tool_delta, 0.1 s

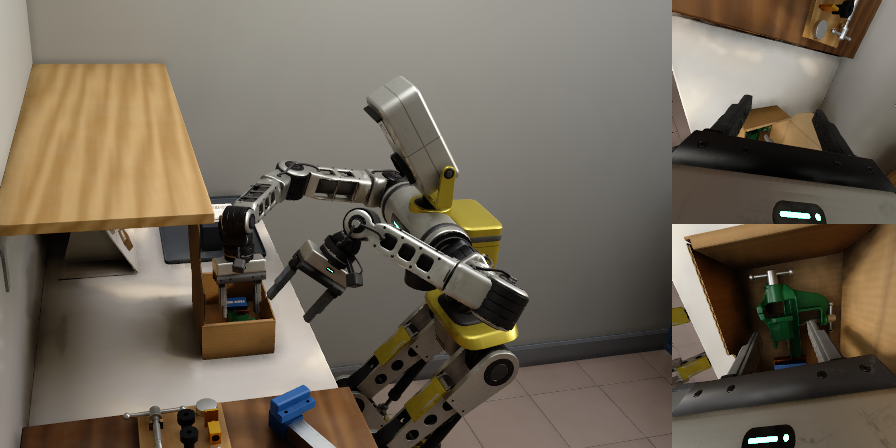R -154 924 1476, 5 98 -17, -94 -1 -33, 63. L -35 778 1273, -60 79 -15, -76 -62 -20, 85. Base. Camera 1779, 3 43 90, 100 -7 0

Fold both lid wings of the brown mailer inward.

R500500462500500500500 L485511499499500500500 B500500500
